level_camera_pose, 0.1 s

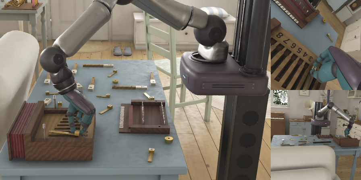R -166 579 1134, -21 97 -10, 97 22 6, 2, tips 15 34 124, 16 58 125, 7 45 62, -11 43 56, -22 42 51. Base. Camera 1431, 1 36 93, 100 -2 0
R458645533479597490597522506002t500500500i500500500m500500500r500500500l500500500 B500500500

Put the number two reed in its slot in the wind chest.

R458646533487599501599513507000t502512496i502490496
